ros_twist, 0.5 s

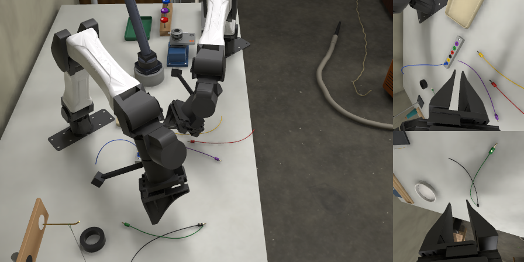R 514 -358 912, 40 -5 -92, -79 49 -37, 34. L 283 -140 878, -28 -54 -79, 29 74 -61, 13. Camera 974 -610 1701, -54 45 -72, 66 76 -2

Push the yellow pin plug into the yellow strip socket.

right_twist: {linear: {x: 0.000, y: 0.000, z: 0.000}, angular: {x: 0.00, y: 0.00, z: 0.00}}
right_gripper: {position: 0.034}
left_twist: {linear: {x: -0.017, y: 0.027, z: -0.012}, angular: {x: 0.33, y: 0.35, z: 0.52}}
left_gripper: {position: 0.013}
